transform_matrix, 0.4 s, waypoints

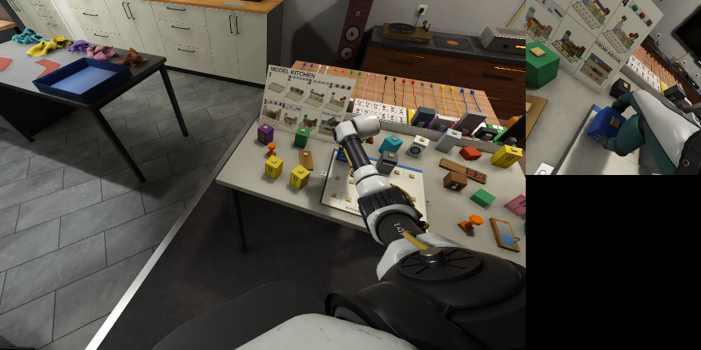R 518 -615 75, 2 1 -100, 70 -71 1, 45, tips 15 17 124, 23 77 125, 7 77 125, -10 43 56, -22 41 51. Base. Head -24 50. Camera 61 -36 695, 58 -26 -77, -41 -91 0
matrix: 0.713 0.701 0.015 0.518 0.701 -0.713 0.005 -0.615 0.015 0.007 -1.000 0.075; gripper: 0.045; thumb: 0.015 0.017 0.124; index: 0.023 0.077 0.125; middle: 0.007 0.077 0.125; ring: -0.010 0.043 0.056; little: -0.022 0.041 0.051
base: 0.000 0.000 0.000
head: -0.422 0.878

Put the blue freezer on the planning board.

matrix: 0.715 0.699 0.004 0.519 0.699 -0.715 0.000 -0.615 0.003 0.002 -1.000 0.065; gripper: 0.031; thumb: 0.016 0.050 0.115; index: 0.022 0.059 0.122; middle: 0.006 0.060 0.120; little: -0.021 0.041 0.052
base: 0.001 0.000 -0.001
